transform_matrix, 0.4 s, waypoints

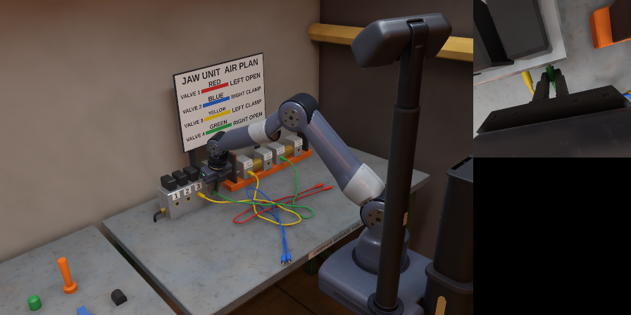R 670 167 67, 31 0 -95, 0 -100 0, 14. Base. Camera -504 933 868, 72 -54 -43, -63 -78 -7
matrix: 0.950 0.002 0.312 0.670 0.002 -1.000 0.000 0.167 0.312 0.001 -0.950 0.067; gripper: 0.014
base: 0.000 0.000 0.000

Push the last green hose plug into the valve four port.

matrix: 0.947 0.002 0.322 0.683 0.001 -1.000 0.001 0.167 0.322 -0.001 -0.947 0.069; gripper: 0.000
